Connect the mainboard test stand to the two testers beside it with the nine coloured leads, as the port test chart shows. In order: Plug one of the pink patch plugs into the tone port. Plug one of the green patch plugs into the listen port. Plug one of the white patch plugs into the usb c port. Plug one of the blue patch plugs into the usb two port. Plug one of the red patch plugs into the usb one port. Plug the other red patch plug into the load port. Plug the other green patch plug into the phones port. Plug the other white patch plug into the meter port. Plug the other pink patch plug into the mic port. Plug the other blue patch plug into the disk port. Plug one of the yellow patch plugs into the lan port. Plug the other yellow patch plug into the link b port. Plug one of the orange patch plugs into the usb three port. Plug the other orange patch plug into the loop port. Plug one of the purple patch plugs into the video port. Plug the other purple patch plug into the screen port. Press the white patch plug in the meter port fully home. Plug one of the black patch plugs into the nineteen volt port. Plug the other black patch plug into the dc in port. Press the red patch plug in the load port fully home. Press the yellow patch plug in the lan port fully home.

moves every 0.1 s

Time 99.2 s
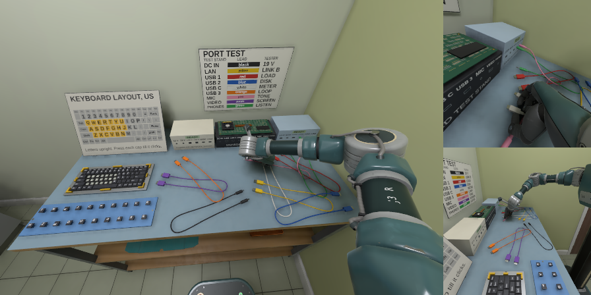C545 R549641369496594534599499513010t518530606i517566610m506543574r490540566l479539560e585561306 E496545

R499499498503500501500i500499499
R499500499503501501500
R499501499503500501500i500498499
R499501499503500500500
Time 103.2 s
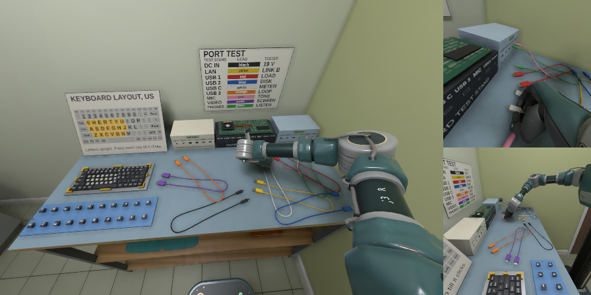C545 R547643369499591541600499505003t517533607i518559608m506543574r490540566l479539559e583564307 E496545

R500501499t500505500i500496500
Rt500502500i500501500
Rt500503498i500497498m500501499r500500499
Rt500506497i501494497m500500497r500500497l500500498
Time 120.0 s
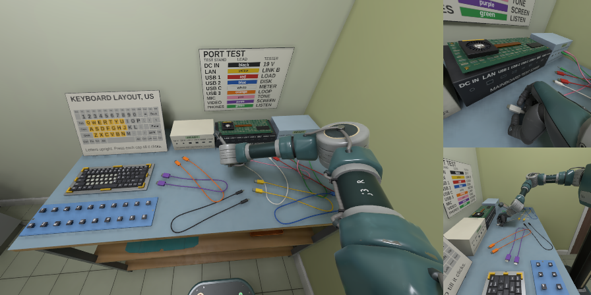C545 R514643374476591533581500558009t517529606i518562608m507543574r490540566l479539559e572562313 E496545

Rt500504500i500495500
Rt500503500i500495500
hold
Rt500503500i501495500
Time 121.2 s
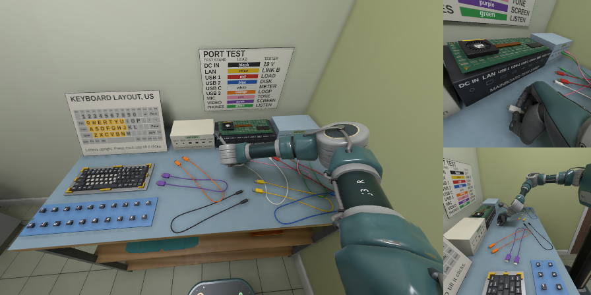C545 R515643374477591533581500558001t518534606i518557608m507544569r490540561l479540555e572562313 E496545

hold
R499499498m500500497r500501497l500501498
R500494498500501500500
R501487498500503500500m500500497l500501498
R505479497501509500500t500504498i501494497m500501498r499501498l500501498
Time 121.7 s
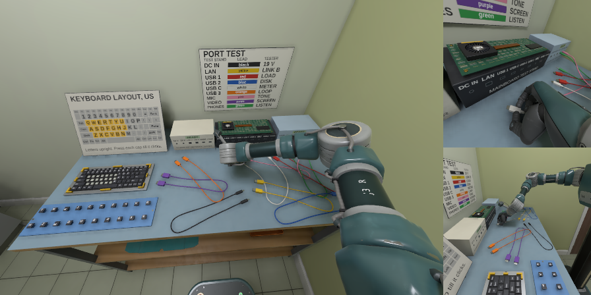C545 R515642373477592533582500557001t518534606i518557608m507544565r490541558l479541553e573561312 E496545

R510475495500516500500t500502499i501496498
R516476496500521500500i501495498r499502500
R520481499500522500500t500503498
R523488503500521500500t500504498i501494497r500501500
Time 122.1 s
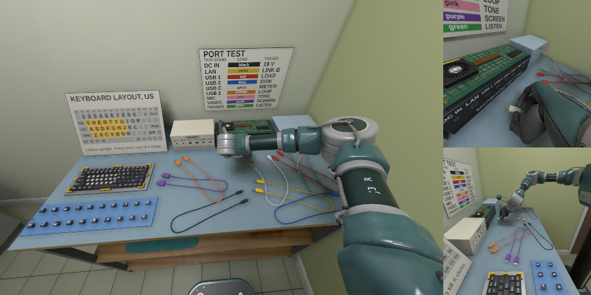C545 R520633372485591538593500537002t518534606i519557608m507545563r490542557l478541551e573558313 E496545

R525493506500519500500
R523497507500516500500t501502499i501496498
R520499506500513499500m500500501l500500501
R511500503t500502499r500500501
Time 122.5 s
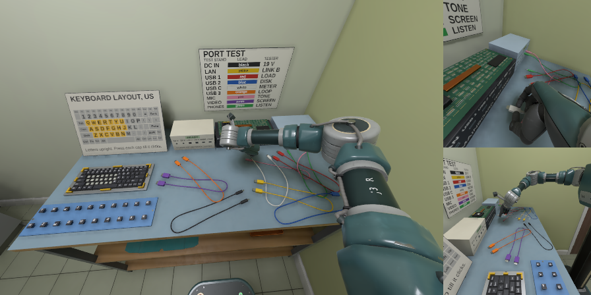C545 R531630376496591540599500511002t518534606i519557608m507545563r490543557l478541551e573558312 E496545

R503500501500503499500m500500501
hold
R499499499500500500500
hold
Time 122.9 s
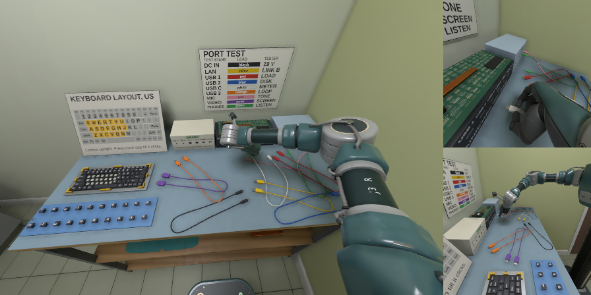C545 R533630376497591540600499508002t518534606i519557608m507545564r490543558l478541552e573559312 E496545

hold
hold
R499500505500502499500i500495497
R500502511500505499500t500503499
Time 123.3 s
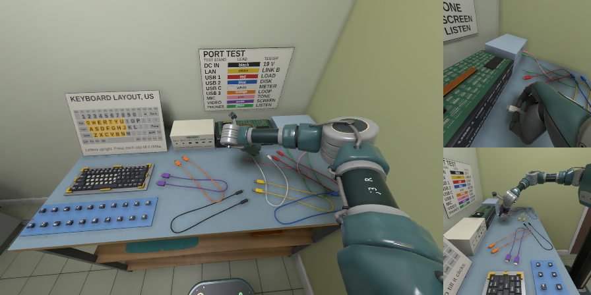C545 R533630377498591540600499507002t518534606i519557608m507545564r490543558l478541552e572559313 E496545

R499503515500506499500i501495497r500500499
R499502516500505499500
R499501514
R499500511
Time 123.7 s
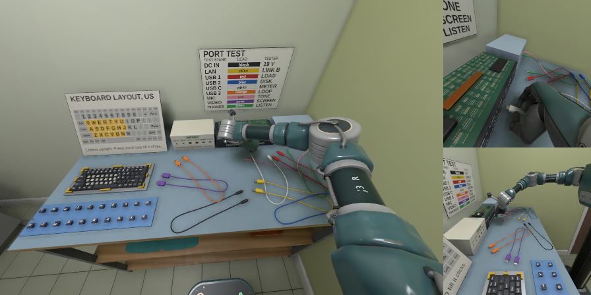C545 R533632383502592540600498500002t518534606i519557608m507545564r490543557l478541552e566560315 E496545

R499500505
R499499501
hold
hold
hold
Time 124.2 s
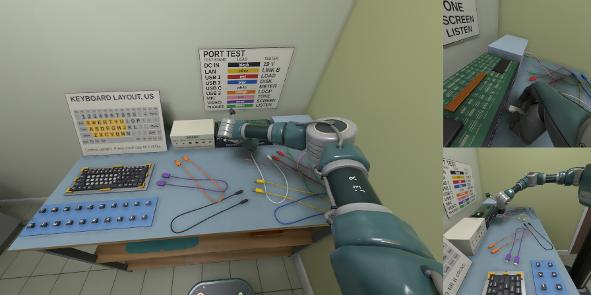C545 R533632385502592540600498501002t518534606i519557608m507545564r490543557l478541552e565561315 E496545

hold
R499500501
R499501502
R499501502
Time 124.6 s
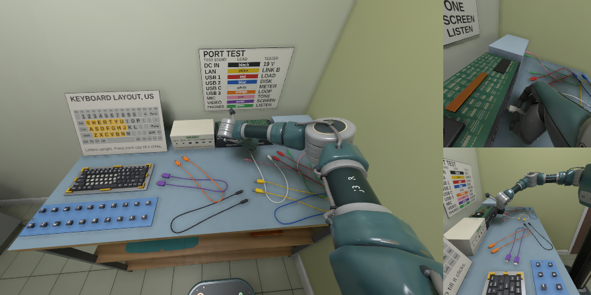C545 R533632386502592540600498501002t518534606i519557608m507545564r490543557l478541552e565561315 E496545

R499500501
R499499501m500500499
R499499501t501503499
R499499501
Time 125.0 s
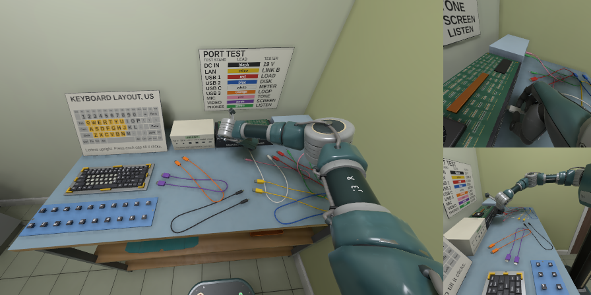C545 R533632386502592540600498501002t517534606i519557608m507545564r490543557l478541552e564561315 E496545

Rt501504498i501494496l501500499
Rt501505498i501493496
Rt501506498r500501499
Rt502507497i502492495
Rt502508496i502491494m500500499
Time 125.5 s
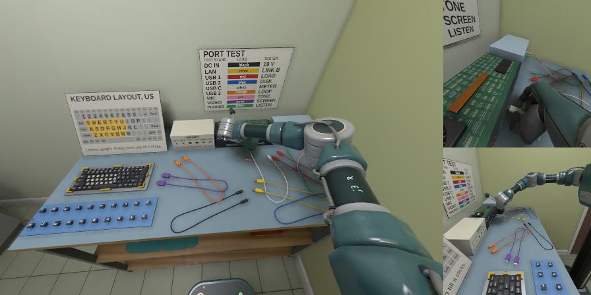C545 R533632387502592540600498501002t517534606i519557608m507545563r490543556l479541551e564561315 E496545

Ri502490494
R499499499
R499499498
R499499498
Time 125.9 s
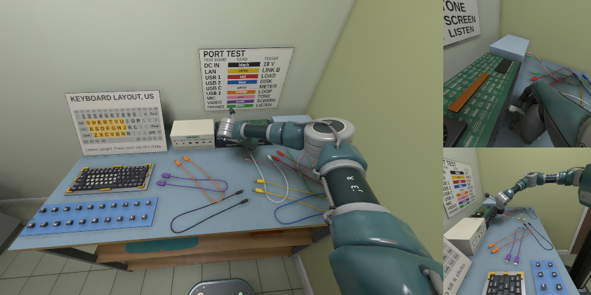C545 R533632386502591540600498501002t518534606i519557608m507545563r490543556l479541551e564561315 E496545

Rt501505497i502493496
R499499500t500503499i501495498
hold
R498499501t500504499i500494497
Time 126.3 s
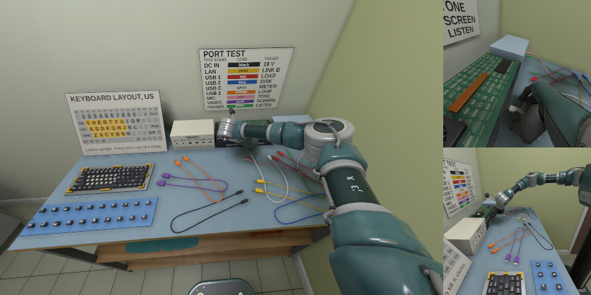C545 R533632386502591540600498501002t518534606i519557608m507545563r490543556l479541551e564561315 E496545

Rt501505498i501493496
Rt501506497
Rt502507497i502492495
Rt501508496i502491494
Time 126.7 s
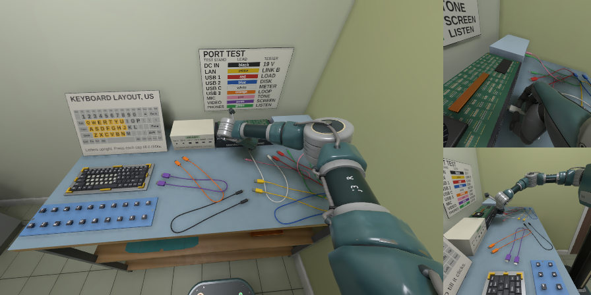C545 R532632387502592540600498501002t518534606i519557608m507545563r490543556l479541551e564561316 E496545

Ri502490494
hold
hold
R499499501500500503500t502513494i503487492
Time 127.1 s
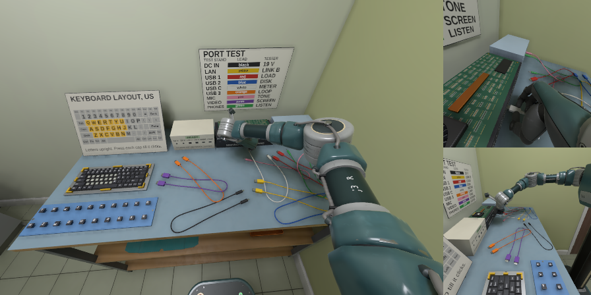C545 R532632387502592540600498501002t518534606i519557608m507545563r490543556l479541551e564561316 E496545

R499499501500500505500t502514493i503485491
R500499501501500498500t502515492i503484490
R500499501501500491500
R499499501500500497500
